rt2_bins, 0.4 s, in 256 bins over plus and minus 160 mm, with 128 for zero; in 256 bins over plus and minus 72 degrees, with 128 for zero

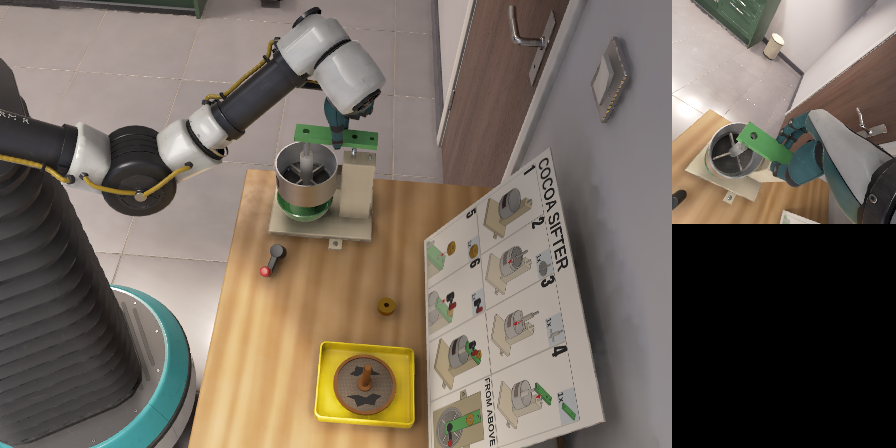R 599 -236 214, 0 0 -100, 50 86 0, 27, tips 16 24 124, 24 66 125, 6 66 125, -10 42 56, -22 41 51. Base. Camera 244 -880 924, 30 53 -79, 90 -44 4

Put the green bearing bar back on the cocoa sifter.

0 128 130 125 130 128 131 224 127 128 127 128 128 128 128 128 127 128 128 128 128 128 128 128 128 128
